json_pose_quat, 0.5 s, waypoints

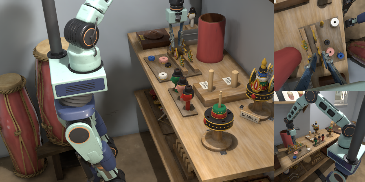R 525 281 131, 0 0 -100, -100 -5 0, 24. Base. Camera -64 -1462 1045, 17 82 -55, 97 -23 -4
{"arm": {"position": [0.525, 0.281, 0.131], "rotation": [0.002, -0.724, 0.690, -0.002], "gripper": 0.024}, "base": [0.000, 0.000, 0.000]}

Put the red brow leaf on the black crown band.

{"arm": {"position": [0.525, 0.281, 0.095], "gripper": 0.025}}
